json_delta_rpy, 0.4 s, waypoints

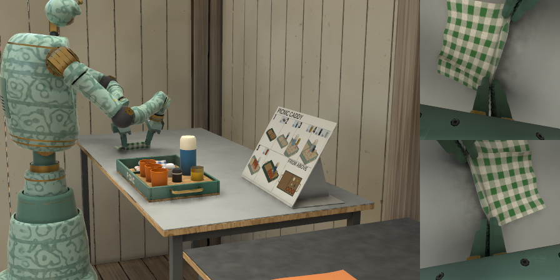R 460 -52 39, -20 33 -92, 7 94 32, 2. L 349 -51 38, 19 32 -93, 5 -95 -32, 5. Base. Camera -322 -2605 556, 39 90 -19, 92 -39 0

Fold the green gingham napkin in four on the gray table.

{"right": {"position": {"x": 0.3, "y": -8.1, "z": -8.2}, "rotation": {"roll": 0.0, "pitch": -0.1, "yaw": -0.1}, "grip": 0.01}, "left": {"position": {"x": 0.5, "y": -8.3, "z": -8.0}, "rotation": {"roll": -0.2, "pitch": -0.1, "yaw": -0.1}, "grip": 0.06}, "base": {"forward": 0.0, "left": 0.9, "turn_left": 0.0}}
